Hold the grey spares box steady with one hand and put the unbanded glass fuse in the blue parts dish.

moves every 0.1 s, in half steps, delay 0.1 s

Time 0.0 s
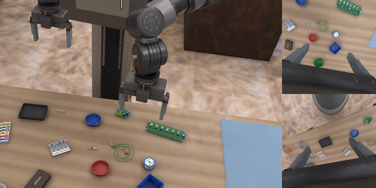C543 R437693509500600500598500480110e391586536 L515695432500600500598500480110e553614481

hold
R501502497499504498500 L496502500500504500500
R502508490496512497493 L489508501500512500497
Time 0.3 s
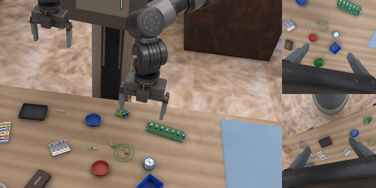C543 R437693509500600500598500480110e391586536 L515695432500600500598500480110e553614481

R503518479494524496500 L478516504501524502500
R504530467490538493493 L465526505503538501500
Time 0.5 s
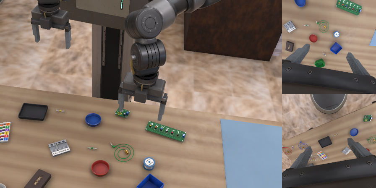C543 R437694507501600499597499475103e391587536 L514696432500600500597500474107e553615481

R506540455487552491500 L453536504503552501500
R506546446484562485494e496534462 L444544504503562501495
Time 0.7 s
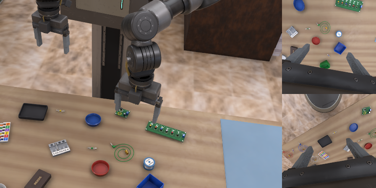C543 R438698504503600495592495461096e391589533 L510699433499600501592501461107e551615480

R506550442483566482500e489542459 L439546506502566504500
R508550441484568479493e474560450 L438548509502568504497e457534483
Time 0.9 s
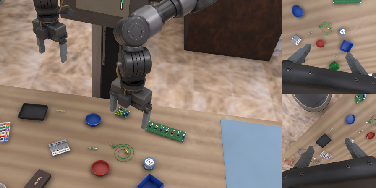C543 R438702498506599489581488442090e390592529 L504704433499600502581502441102e546617479

R508550441485568478500e469568448 L440548508503568505500e457540483
R508548441486566475493e477562456 L437548507503568505497e453538484
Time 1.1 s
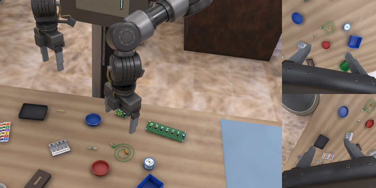C543 R439707492510598482564480426083e388597524 L498708434498600503565503424099e542620477

R508550441487566473500e483558459 L439548506503570505500e448534489
R508548441488566470493e480564461 L437546507500570504500e448538489
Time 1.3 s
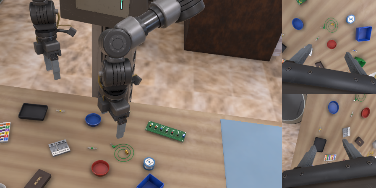C543 R440712486513596475543472415076e386604520 L492713435497600505545505411096e537624476

R508548441491564467500e473574462 L440546508501568506500e447540491
R508548441493564466493e473576466 L437548507501568506495
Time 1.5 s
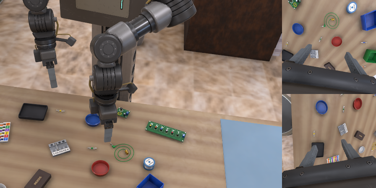C543 R441717481516593468520465408069e384610516 L486718436497600506522506403096e532628475

R508550441492562464500e475576470 L439548506501568506500e442538498
R509548443493562461494 L439548506501568506497e443544500
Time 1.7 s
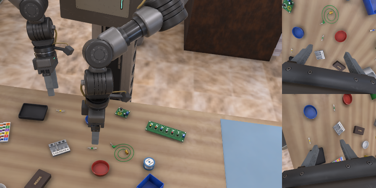C543 R441722475520591462495463407062e382618512 L480723436497600507499507400091e526631474

R507548444494560459500 L437546507502568508500e444546502
R508548441496560458493 L437548507500570509497e441546506
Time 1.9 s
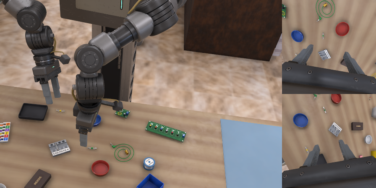C543 R442727469523587456471463412056e379625509 L474727437496600508475507403088e520636474

R508548441497558455500 L437546507500570509500e436550510
R508548441496556453494 L439548506500568509500e434550515
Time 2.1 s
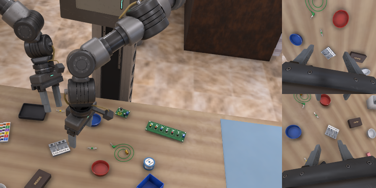C543 R443732463526583450449468420049e377633507 L467732438495599510453506412085e514640475

R507546444498552453500 L441546506500566509500e435554517
R506542446499548454497 L443544507498562510497e440556519
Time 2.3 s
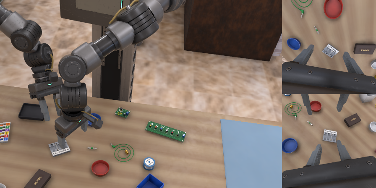C543 R444737457528578444430477432043e374642506 L461737438495599511433505426085e508645476

R506534455499540461500 L452536507497552508500e449546519
R504528465498530468500 L465528505498540505500e459530517
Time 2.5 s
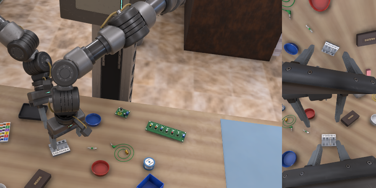C543 R444741452531574440417489445040e372651506 L455741439494599512419502441082e501651478

R503516479499518478500 L478516501499526503500
R502506490 L489508501
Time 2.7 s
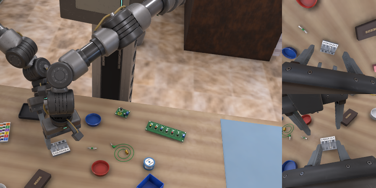C543 R445744449532571437412497453040e370657506 L452744439494599512412501452082e497654480

R503500496500502496500 L496502500499504503500
hold
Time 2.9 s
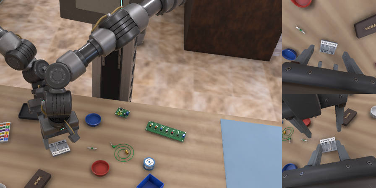C543 R445744448533570436411500454040e370660506 L451744439494599513411501455082e495656481

hold
hold
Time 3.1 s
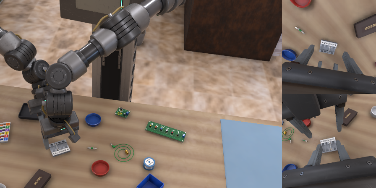C543 R445744448533570436411500454040e369660507 L452744439493599512411500455082e495656481

hold
R500504500498500501474 L499514503500500500497
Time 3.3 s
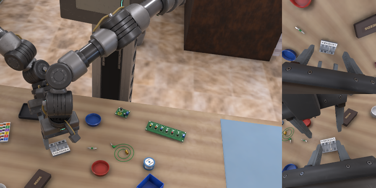C543 R445744448533570436411500454040e369660507 L451744439493599512411500455082e495656481

R503510496 L500532504500500500494
R506516493 L498554505
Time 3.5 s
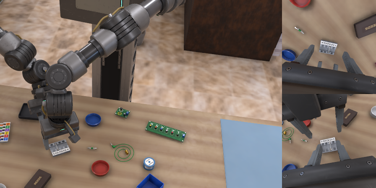C543 R445745448533569436411500454040e369660507 L451746440493599512411500455081e495656481

R505520491 L497562504
R505524491 L497554504
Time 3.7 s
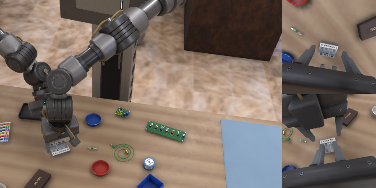C543 R446746447533569436411500454017e370662506 L451752440494599512411500455076e495660481

R507524490 L497538504
R507522490 L501520502
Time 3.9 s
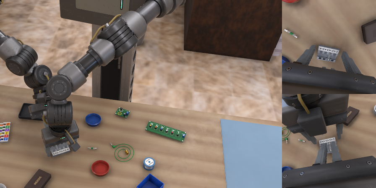C543 R446749446533569436411500454014e371664506 L451757440494599513411500455076e494665482

R507522492 L500508500500500500479
R504516494 L500502500
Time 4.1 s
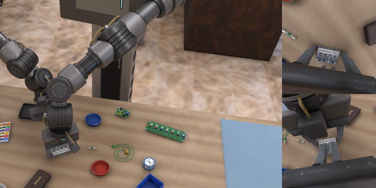C543 R447751445533569436411500454014e372666505 L451759440494599512411500455076e493667482

R504510494
hold
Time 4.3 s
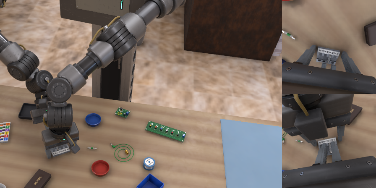C543 R447753445533569436411500454014e373667505 L451759440494599513411500455068e493667483

L502500499
hold
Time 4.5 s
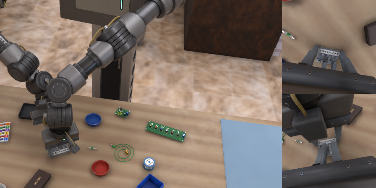C543 R447753444533569436411500454014e373668505 L451759440494599513411500455062e493667483

hold
L500500500500500500490
hold
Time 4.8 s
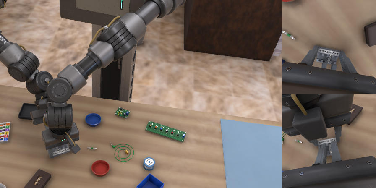C543 R447753444533569436411500454014e373668505 L451759440494599513411500455062e493667482

hold
R500500500
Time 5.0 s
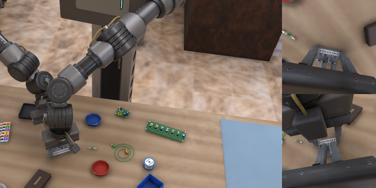C543 R447753444533569436411500454014e373668505 L451759440494599513411500455062e493667482

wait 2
R500506500
R500510500
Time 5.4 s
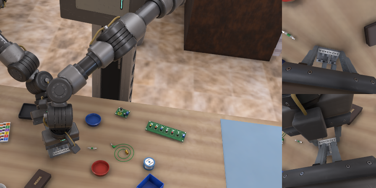C543 R447753444533569436411500454014e373668505 L451759440494599513411500455061e493667483

R502516499
R501518497500502500500
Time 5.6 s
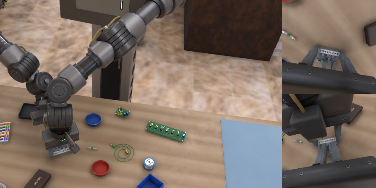C543 R447754444533569436411500454014e373669505 L451759440494599513411500455061e493667483

R501516497
hold
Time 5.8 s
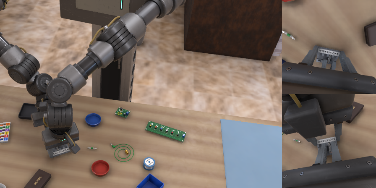C543 R447756444532569436411500455014e374670505 L451759440494599513411500455061e493667483

hold
R500502500500500500497
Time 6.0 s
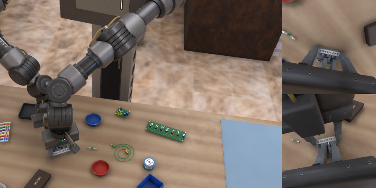C543 R447757444532569435411500455014e374671505 L451759440494599512411500455061e493667483

hold
hold
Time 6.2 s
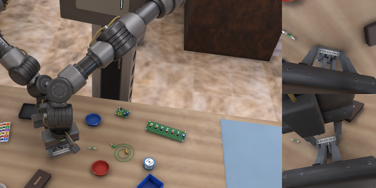C543 R447757444532569435411500455011e374671505 L451759440494599512411500455061e493667483

R500502500500500500497
hold
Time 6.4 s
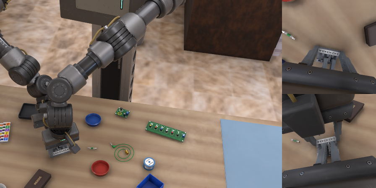C543 R447757444532569435411500455006e374671505 L451759440494599512411500455061e493667483

R500502500503500501497
hold
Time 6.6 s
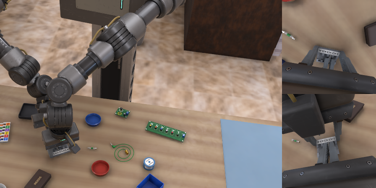C543 R447757444532569435411500455005e374671505 L451759440494599512411500455061e493667483

R501502502500500500500
R501500502
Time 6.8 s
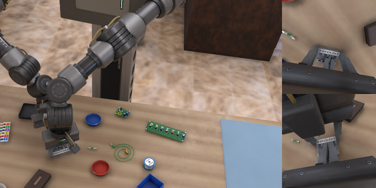C543 R447757444532570436411500455005e374671505 L451759440494599512411500455061e493667483

R500496500
R500486500501500502507
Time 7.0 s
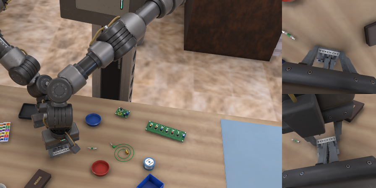C543 R447757444532569435411500455004e374671505 L451759440494599512411500455061e493667483

R497468504500500500500
R497454508
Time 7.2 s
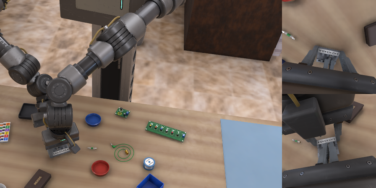C543 R447755444532569435411500455005e374670505 L451759440494599513411500455061e493667483

R495448509e487454501
R495452509500500500507
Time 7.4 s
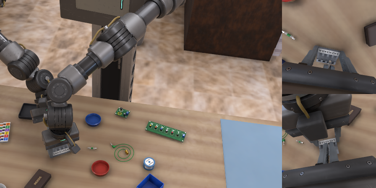C543 R447750445532569435411500455005e373667505 L451759440494599513411500455061e493667483

R496468506
hold
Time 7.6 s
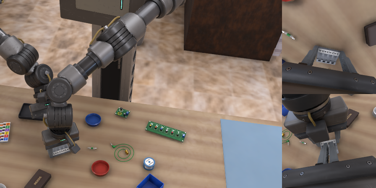C543 R446746446532569435411500455005e372663505 L451759440494599513411500455061e493667482

hold
hold
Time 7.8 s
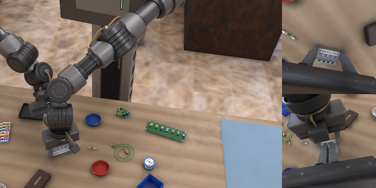C543 R446745446532569435411500455005e371661506 L451759440494599513411500455061e493667482

R510498513
R522494529
R543494555
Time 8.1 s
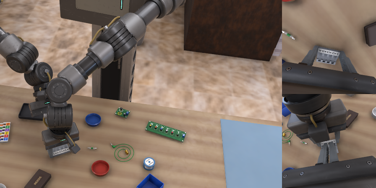C543 R447745447532569435411500455005e372661505 L451759440494599513411500455061e493667482

R557496575
R569502591e555502476
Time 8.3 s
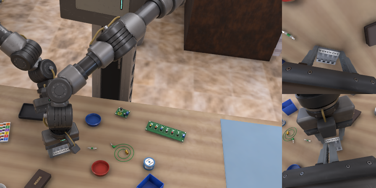C543 R450744451532569435411500455005e373661505 L451759440494599513411500455061e493667482

R572506597e574500470
R572510597e589506467
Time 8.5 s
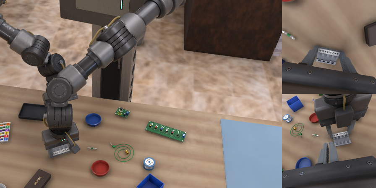C543 R457744460532569435411500455005e378662503 L451759440494599513411500455061e493667482

R570514593e603514470
R557514575e601514475
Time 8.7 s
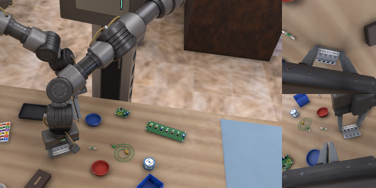C543 R464745470533569435411500455005e386662499 L451759440494599513411500455061e493667483

R543514555501498502500e586508482
R523510531
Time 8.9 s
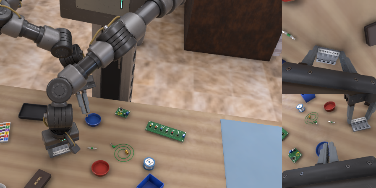C543 R470746478533569435411500455005e396664497 L451759440493599513411500455061e493667483

hold
R502502504
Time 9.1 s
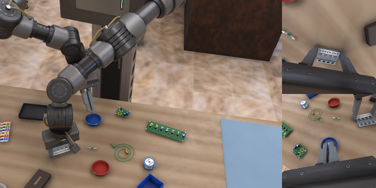C543 R473747482533569436411500454005e402664496 L451759440493599513411500455061e493667483

hold
R500500500
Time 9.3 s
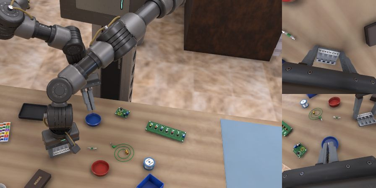C543 R473748482533569436411500454005e403664496 L451759440494599513411500455061e493667483

hold
hold
R507508486
